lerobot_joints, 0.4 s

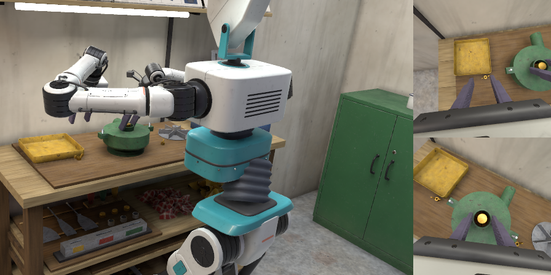R joints 74 10 -76 90 -127 89 59, 538 40 119, 41 12 -91, 27 -96 0, 56. L joints 83 56 -73 109 -107 88 48, 527 260 182, 37 -2 -93, -6 -100 0, 48. Torso joints 313. Base. Camera -802 1047 708, 63 -70 -34, -71 -70 12
{"right_j1.pos": 74.5, "right_j2.pos": 9.8, "right_j3.pos": -75.7, "right_j4.pos": 90.5, "right_j5.pos": -127.3, "right_j6.pos": 88.6, "right_j7.pos": 59.4, "right_grip.pos": 44, "left_j1.pos": 82.9, "left_j2.pos": 55.8, "left_j3.pos": -72.7, "left_j4.pos": 109.4, "left_j5.pos": -106.5, "left_j6.pos": 87.9, "left_j7.pos": 48.3, "left_grip.pos": 38, "t1.pos": 313.0, "forward.pos": 0.0, "left.pos": 0.0, "turn_left.pos": 0.0}

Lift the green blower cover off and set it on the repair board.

{"right_j1.pos": 76.7, "right_j2.pos": 9.4, "right_j3.pos": -74.1, "right_j4.pos": 90.7, "right_j5.pos": -125.3, "right_j6.pos": 90.9, "right_j7.pos": 59.2, "right_grip.pos": 36, "left_j1.pos": 82.8, "left_j2.pos": 55.8, "left_j3.pos": -72.7, "left_j4.pos": 109.5, "left_j5.pos": -106.6, "left_j6.pos": 87.9, "left_j7.pos": 48.3, "left_grip.pos": 38, "t1.pos": 313.2, "forward.pos": -0.2, "left.pos": 0.0, "turn_left.pos": 0.0}
